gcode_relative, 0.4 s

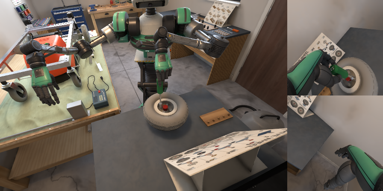R 583 -436 281, 0 0 -100, 89 46 0, 95, tips 15 -8 124, 21 102 126, 4 102 125, -12 103 122, -27 100 104. L 483 57 273, 9 3 -100, -99 -9 -9, 14, tips 16 -26 124, 16 -65 125, 7 -45 63, -10 -43 56, -22 -42 51. Base. Camera 1016 49 690, -72 -11 -69, -8 99 -7

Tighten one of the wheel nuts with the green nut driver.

T1 G91 G1 X0.0 Y0.0 Z0.0 A0.0 B0.0 C0.0 S95.4
T2 G91 G1 X-0.9 Y0.9 Z-1.2 A-0.1 B0.2 C-7.6 S0.0
